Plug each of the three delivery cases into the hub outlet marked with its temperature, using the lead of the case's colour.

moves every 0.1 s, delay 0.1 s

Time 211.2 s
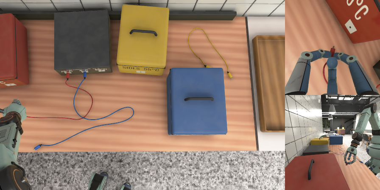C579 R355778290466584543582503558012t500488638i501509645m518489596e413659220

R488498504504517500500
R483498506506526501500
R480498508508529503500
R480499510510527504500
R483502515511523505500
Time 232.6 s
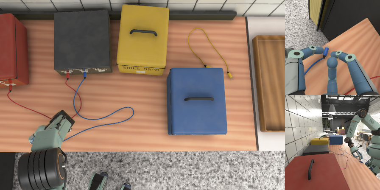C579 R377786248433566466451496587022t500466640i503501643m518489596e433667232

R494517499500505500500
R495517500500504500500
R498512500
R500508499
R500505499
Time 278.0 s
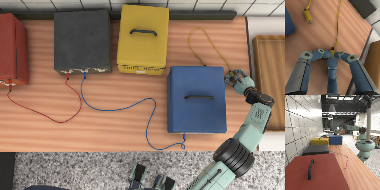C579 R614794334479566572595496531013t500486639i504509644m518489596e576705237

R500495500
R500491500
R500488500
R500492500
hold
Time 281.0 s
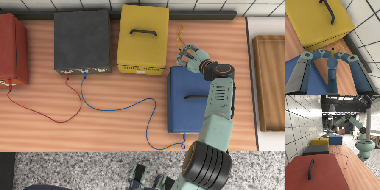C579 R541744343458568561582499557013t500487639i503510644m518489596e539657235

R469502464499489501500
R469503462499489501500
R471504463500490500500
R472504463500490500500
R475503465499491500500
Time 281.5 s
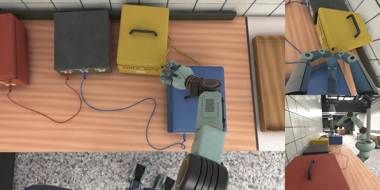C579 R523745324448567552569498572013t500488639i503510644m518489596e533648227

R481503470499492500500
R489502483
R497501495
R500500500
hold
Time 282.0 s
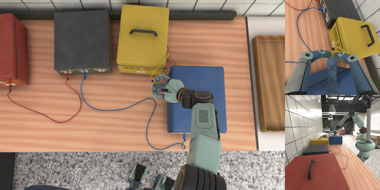C579 R515747311443568546561499579013t500488639i503510644m518489596e531644223

hold
hold
hold
R510496498499502498500
R520491496499505496500
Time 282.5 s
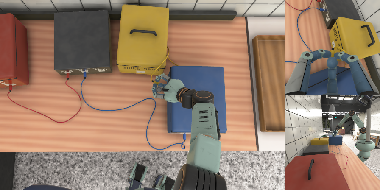C579 R515747311442568546561499579013t500488639i503510644m518489596e531644223

R526488491499508494500
R527489484499509493500
R525492476499511494500
R521496469499512496500
R515499464499510497500
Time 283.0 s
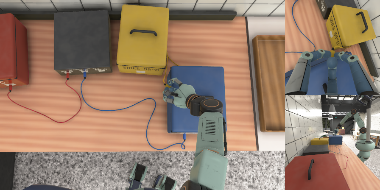C579 R528742305457574552572493569013t500488639i503510644m518489596e530637212

R509500462499507498500
R502502461
R496504462
R491506465500498502500
R489507471500496503500
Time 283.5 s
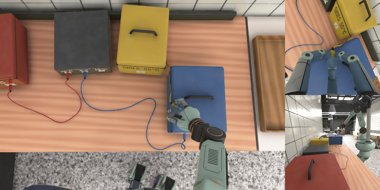C579 R533742284465575556579492561013t500488639i503510644m518489596e526631198

R493505484
hold
hold
R500500500
hold
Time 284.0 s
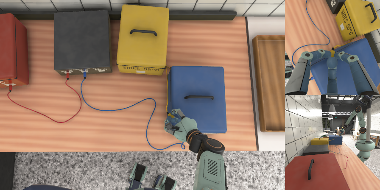C579 R530744277461574555577494563013t500488639i503510644m518489596e525630196

R494500498500498500500
R484499495500494501500
R474498491501490502500
R466498489501488502500
R460498489500487502500
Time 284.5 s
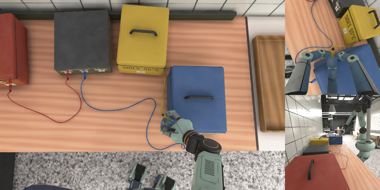C579 R523744274456573552572494569013t500488639i503510644m518489596e524629195

R456497489500486503500
R455497490500486503500
R454497491500487504500
R454496492500488504500
R455496493500488504500
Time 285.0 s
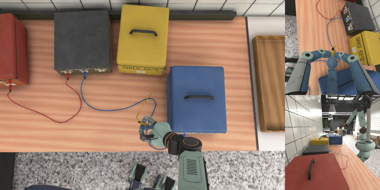C579 R499742268441571539553497585013t500488639i503510644m518489596e520629193

R453496492500488503500
R454496492500489502500
R453495491500490502500
R454495491500491501500
R454495491500491501500
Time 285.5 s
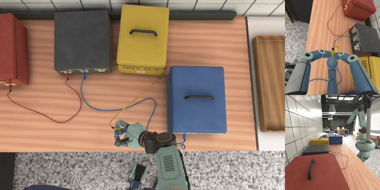C579 R473740263431568526534499594013t500488639i503510644m518489596e517628193

R455494490500491501500
R458494491500491501500
R462495492500493501500
R474497494500495500500
R489498497
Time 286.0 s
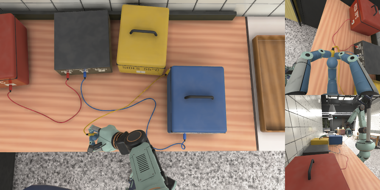C579 R449737257428568514519499598013t500488639i503510644m518489596e513628194

hold
R501500500500500501500
hold
hold
hold
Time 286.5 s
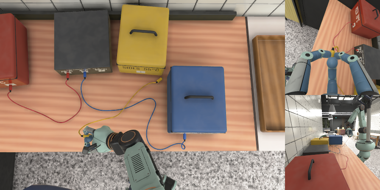C579 R446737256428568513517499599013t500488639i503510644m518489596e512628194

hold
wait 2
R488500496500499500500
R476500492500497500500
R467501489500495500500
R461502488500492500500
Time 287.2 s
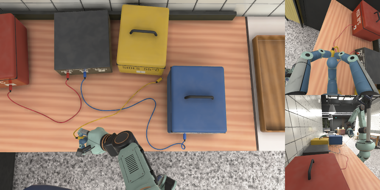C579 R439737254427568511514499599013t500488639i503510644m518489596e511629195

R459507492500488500500
R460515496500485500500
R468527501500483501500
R477538503500482501500
R485543504500482501500
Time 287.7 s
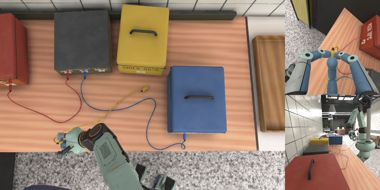C579 R419746250427568492488499599013t500488639i503510644m518489596e500634209

R492543504500482501500
R501541505500483500500
R509539506500483500500
R514537508500483500500
R518536510500483500500
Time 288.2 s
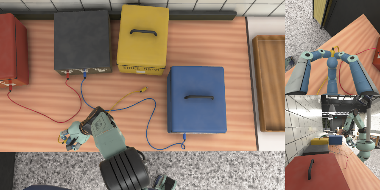C579 R419769252434568468456499590013t500488639i503510644m518489596e489652232

R522535512500483500500
R526532515500483500500
R530528517501484501500
R533525517501486502500
R530518516501489502500
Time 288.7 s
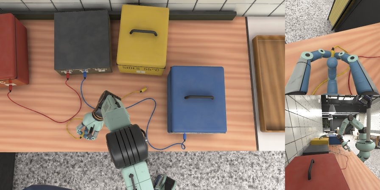C579 R433786259446567449430498571013t500488639i503510644m518489596e489670247

R525512513500492501500
R513505507500496500500
R504502502
hold
hold
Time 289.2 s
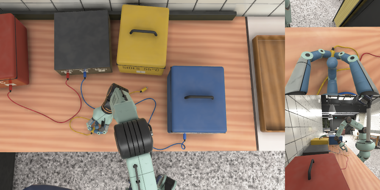C579 R442791264450566444423496564013t500488639i503510644m518489596e493678253

hold
hold
R500504500
R500507500
R500506500
R500504500
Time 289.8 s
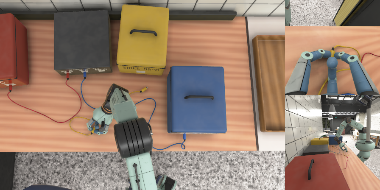C579 R442793264450566444423497564013t500488639i503510644m518489596e493679253

R500503500
hold
hold
Rt500492500i498489498
Ri497488497
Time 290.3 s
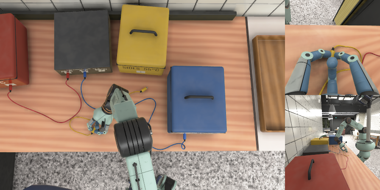C579 R442794264450566444423497564013t500487639i503510644m518489596e493680254

Ri496488496
R500500500t500493500i495488494
Rt500493499i495488493
Rt500493499
Rt500493499i495494495
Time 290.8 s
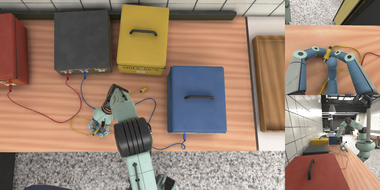C579 R442794264450566444423497564019t500472639i502497641m518489596e493680254

hold
hold
Rt500498500i506513506
Rt500499499i507508506
Rt500499500i509507506
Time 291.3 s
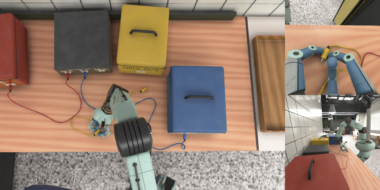C579 R442794264450566444423497564021t500465639i500499641m518489596e493680254

Rt500500501i504500503
Rt500501501i501500501
Ri498500500
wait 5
R500492500
R501484500500501500500
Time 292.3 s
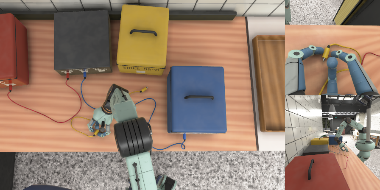C579 R442794264450566444423497564023t500466639i504502644m518489596e493680254

R507483498501507496500
R513486497501515492500
R516488496500522489500
R518490496500526486500
R516493496500527485500
